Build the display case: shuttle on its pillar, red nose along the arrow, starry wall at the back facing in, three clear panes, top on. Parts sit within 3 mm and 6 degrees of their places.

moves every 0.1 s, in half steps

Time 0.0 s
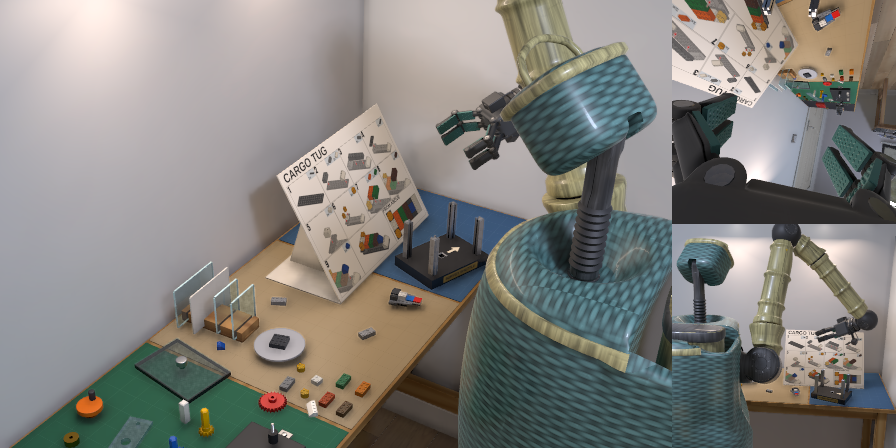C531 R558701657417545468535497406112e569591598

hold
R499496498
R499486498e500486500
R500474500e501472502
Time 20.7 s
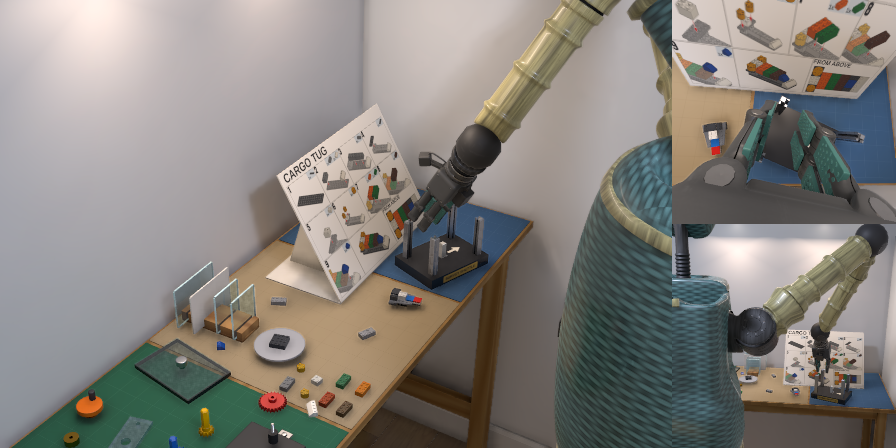C531 R544741661462586534567501574032e637595646

R439476431500466500500e454472478
R449494429501466502500e466496495
R463514426501468502500e486524516
R477538425501472504500e506560540
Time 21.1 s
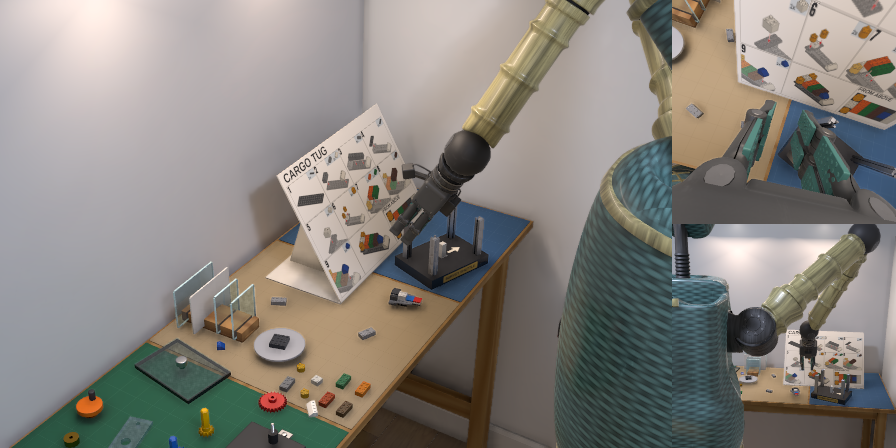C531 R535740648455586526549500587032e629593644

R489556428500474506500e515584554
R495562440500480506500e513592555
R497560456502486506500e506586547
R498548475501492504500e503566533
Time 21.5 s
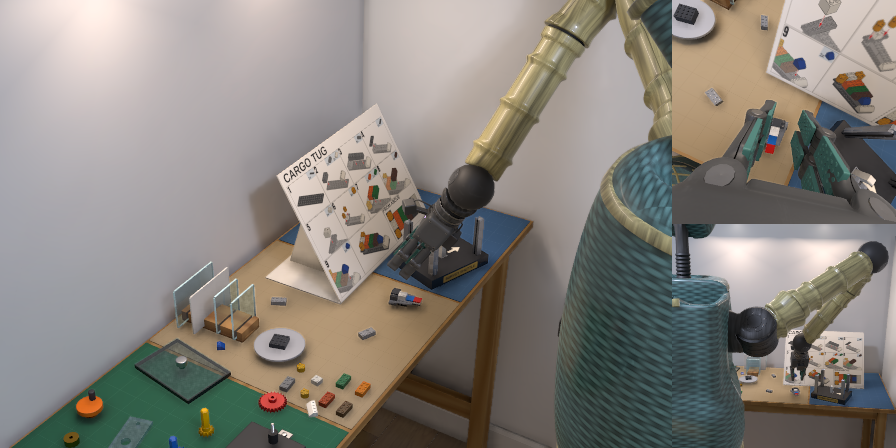C531 R533754634449584520535499594032e630611655

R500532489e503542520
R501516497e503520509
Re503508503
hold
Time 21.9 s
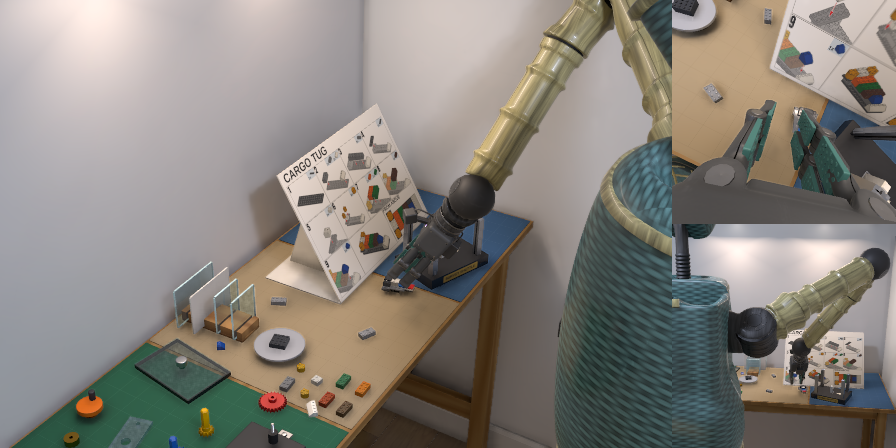C531 R533757634448583519535500594032e630616657

hold
hold
hold
R497500510499500496500
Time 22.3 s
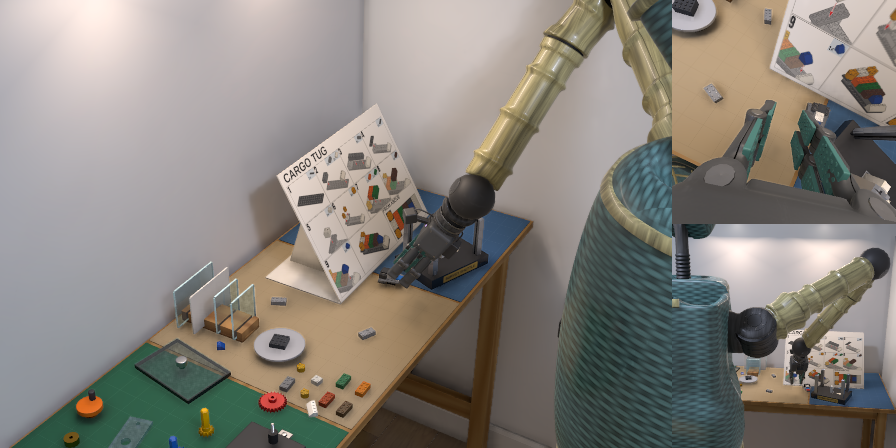C531 R533757634448583519535500594032e630616657

R493498522497502491500
R487498541495504485500
R484498555493504479500e406426447
R482498555493504479500e401432442
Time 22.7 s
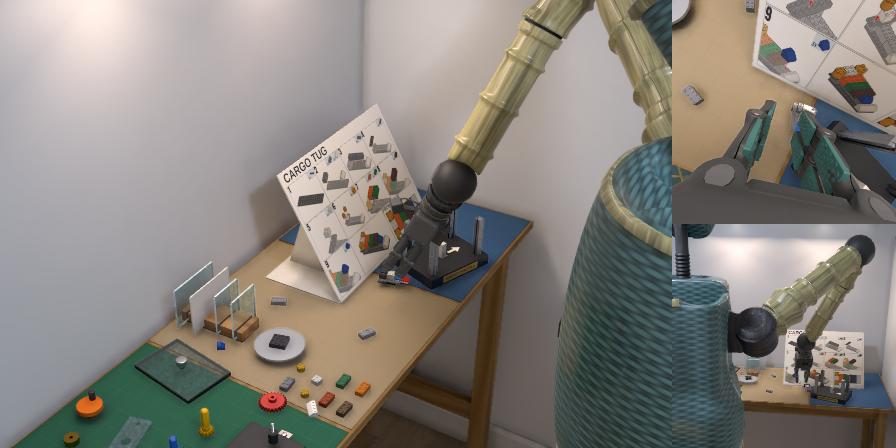C531 R530757644459590516537500593032e617605650

R483496548493504481500e396440435
R488498545494504483500e386446424
R489496536496504489500e384454421
R490496525497504492500e398466428
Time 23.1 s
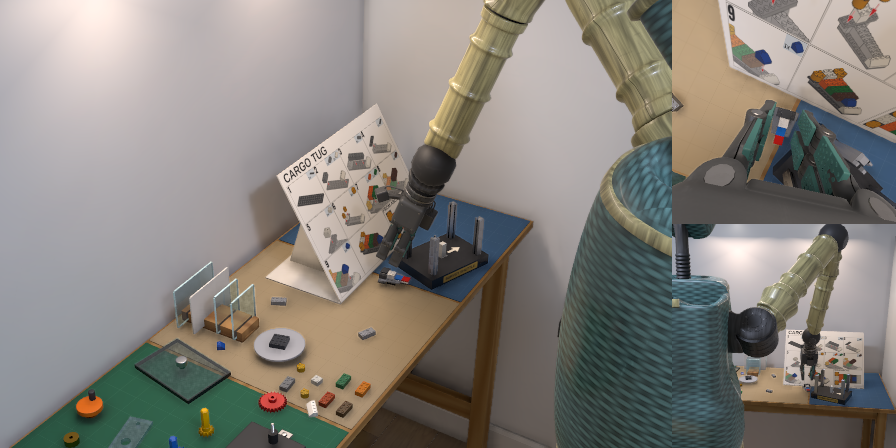C531 R528757652468594513539501592032e594594635

R496496512500502494500e440484458
Re479496484
R503500501500500500500
R500500500
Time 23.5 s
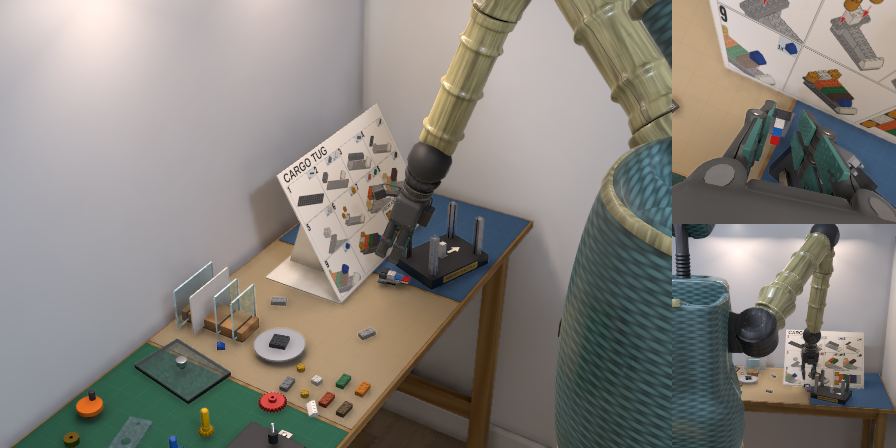C531 R528757654470595513540500592032e587592630

R497502499
R499508496
R499516498500498500500
R498528501
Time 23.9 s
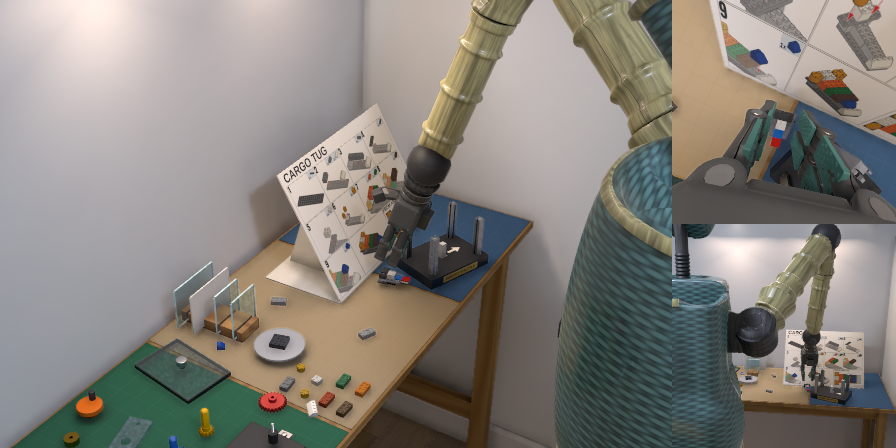C531 R527759653470595512539500592032e587594631

R496536501500498500500
R496538501500498500500
R497534499500498500500
R499524498
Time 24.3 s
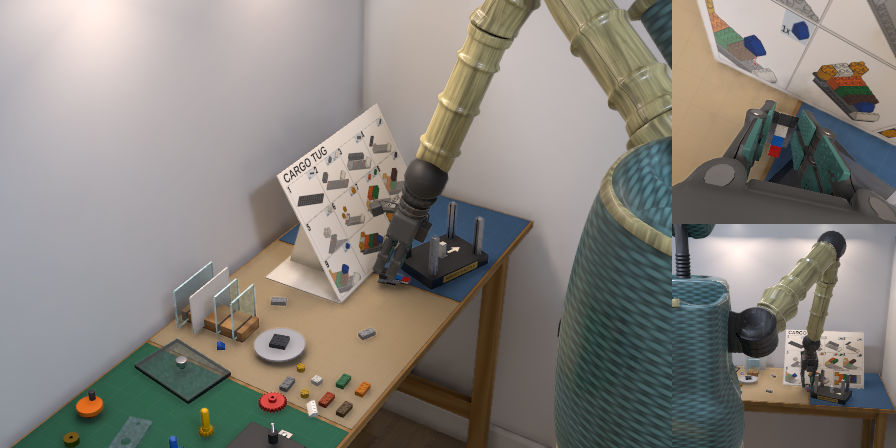C531 R526766654470595512538500593032e588601638

R500514500
hold
R499500498
R499500498500500500480
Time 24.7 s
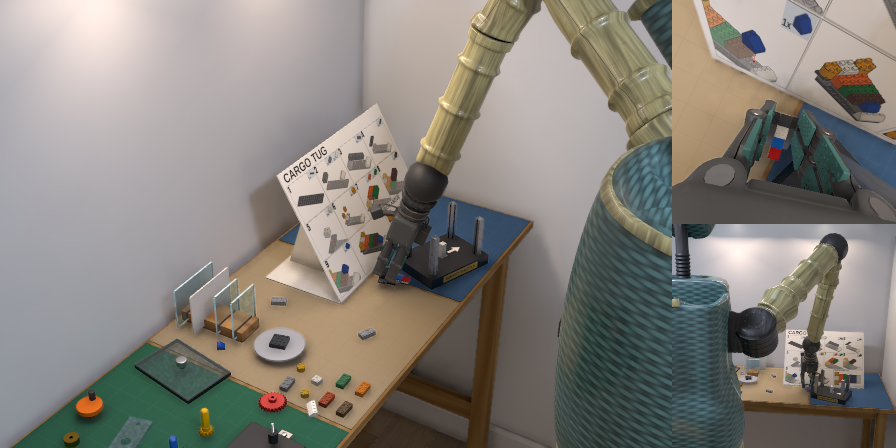C531 R526768654470595512538500593032e589603639

hold
hold
hold
R499500498500500500495
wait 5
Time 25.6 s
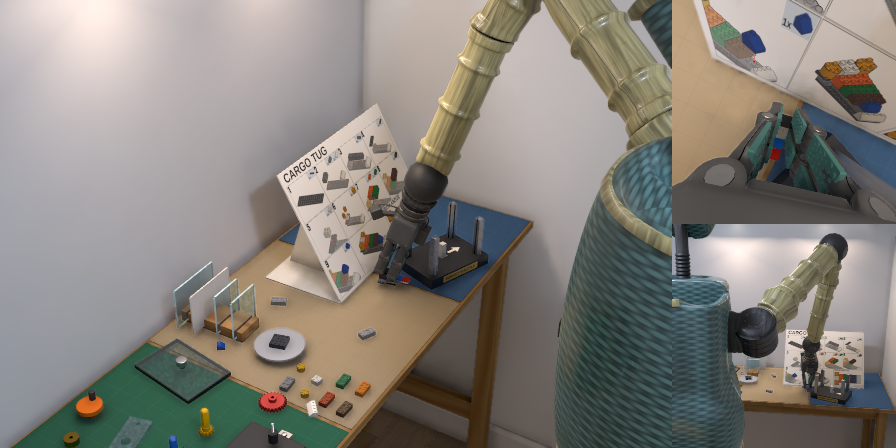C531 R526768654470595512538500593015e589604639

R502500499
hold
hold
hold
R500492500
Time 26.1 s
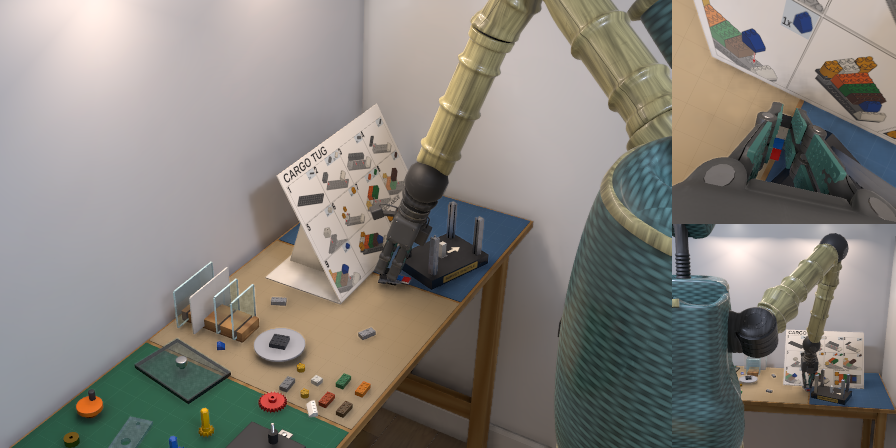C531 R527768654470595512538500593015e589604640

R500482500
R500458500500498500500
R500434500500496500500
R510418503502490499500
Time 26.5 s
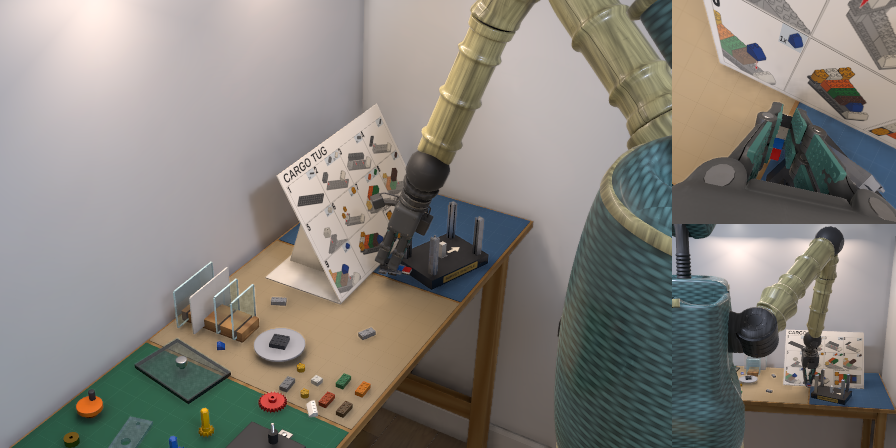C531 R527760654469595511536501593015e587595633

R517414507501484497500
R528418513499474498500
R535422519499468498500e495438432
R538426522499464498500e503446444
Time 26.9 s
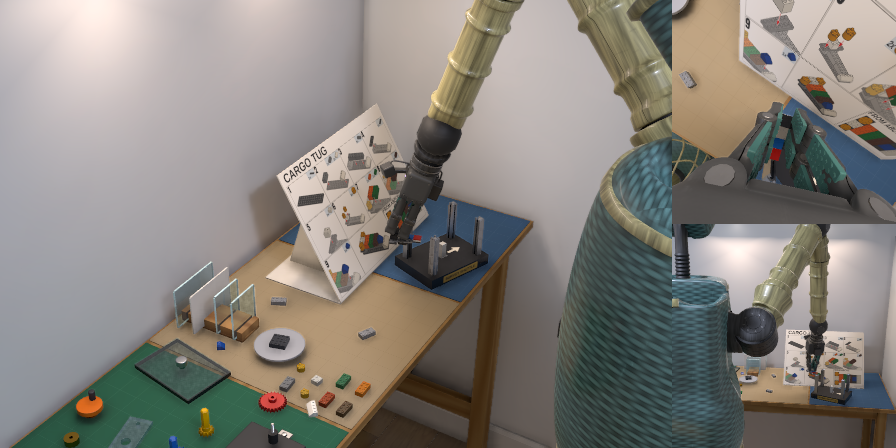C531 R531745656469595507522500598015e586580618

R537428521499462496500e511454454
R537440519499462496500e521466471
R537458521499464498500e526480491
R535488521500464500500e532498518
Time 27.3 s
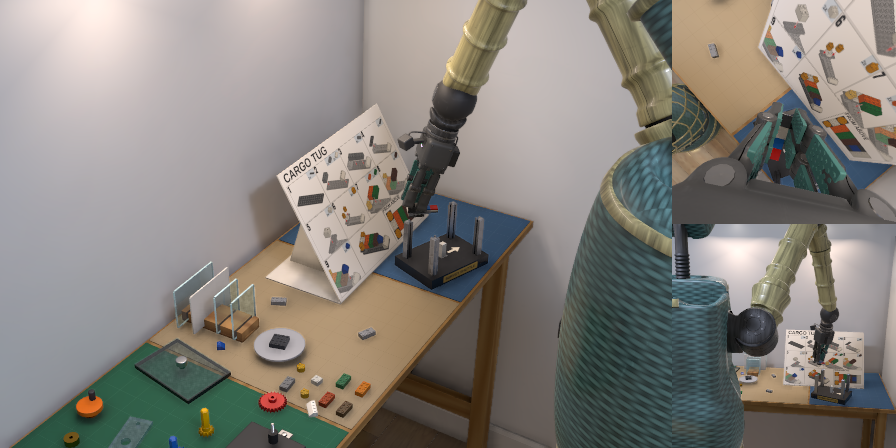C531 R541730661470595498491500600015e591572611

R535514519500462500500e534516541
R534532518500462500500e534528554
R532538518499464503500e533534556
R532540518499464503500
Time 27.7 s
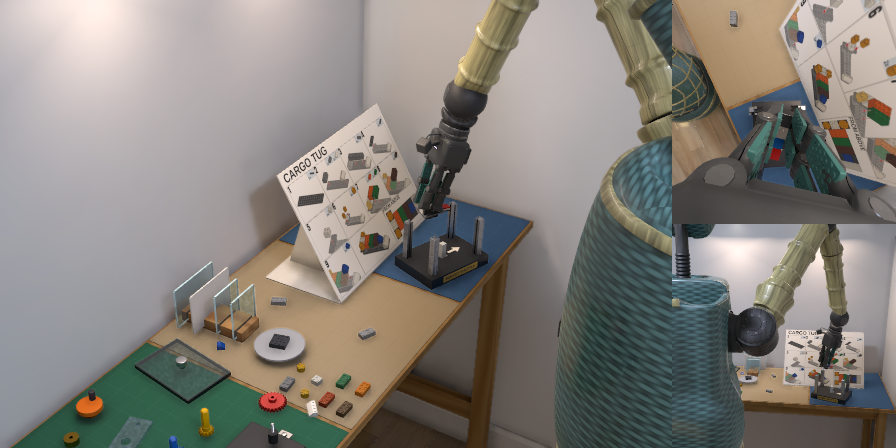C531 R548735665471595489464500593015e598577622

R531540516501464502500
R529542515500468500500
R523542511500474500500
R513534508500484500500
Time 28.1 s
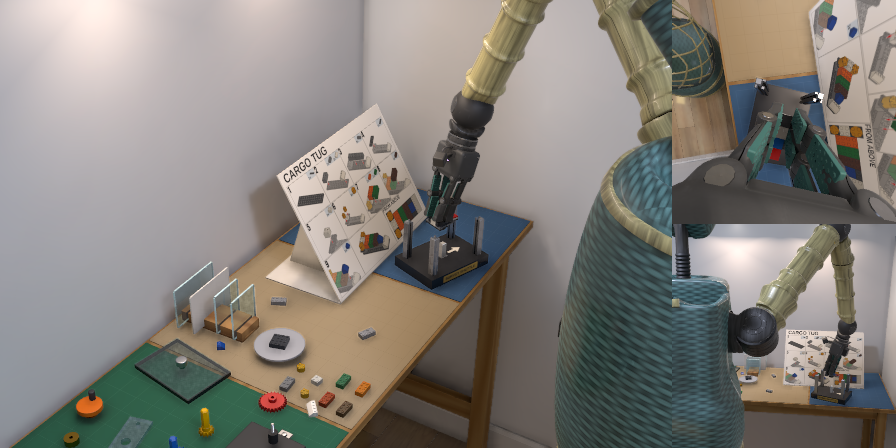C531 R554744669474595483443499582015e603585632

R507526502500492500500
R504512499
hold
hold
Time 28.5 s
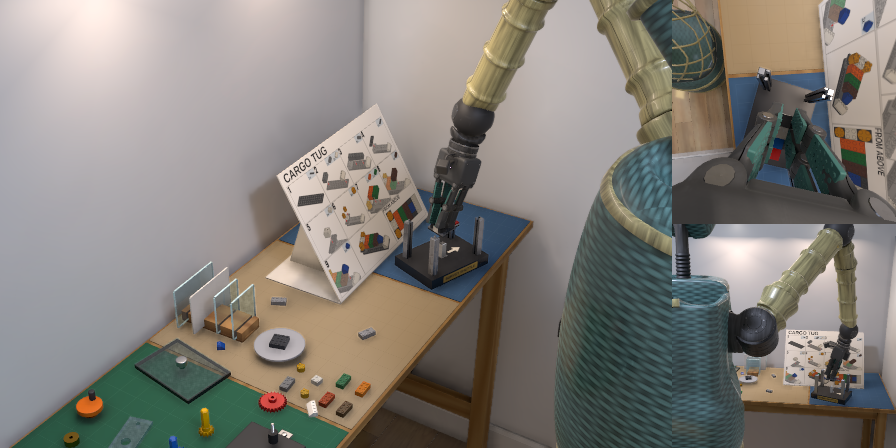C531 R555748669474595482440499580015e604588634

hold
R498504501
R498510501
R500520500501498502500
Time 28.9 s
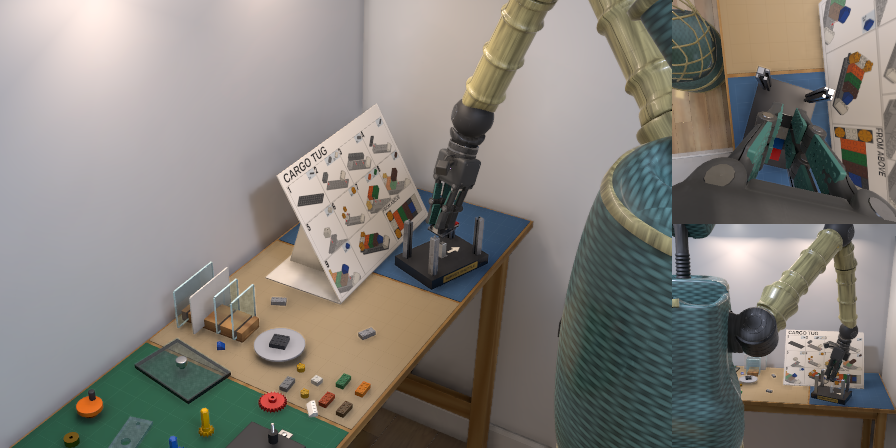C531 R555749670474595482440499580015e603589635

R500524500
R500520500
R497512499
R499510498
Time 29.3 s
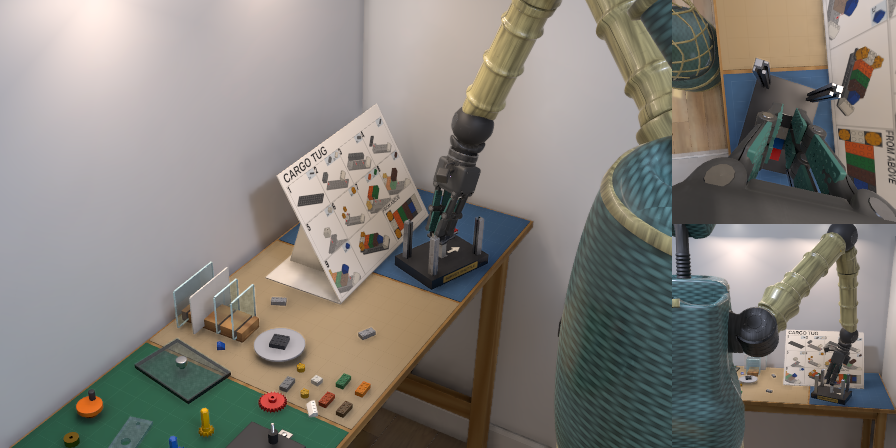C531 R555754670474595482439499580015e604592638

R499508498
R500510500e492508503
R499510503
R499508498
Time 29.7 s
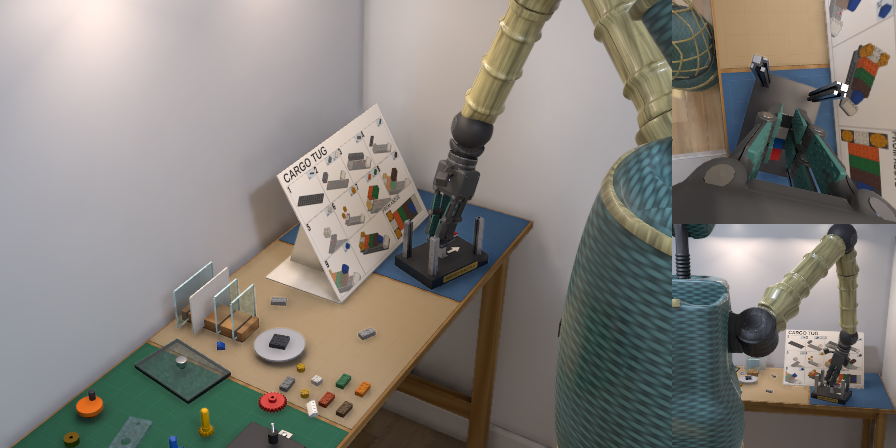C531 R555756670474595482440499580015e603594639

R502506495
R503504497
R500502500
hold
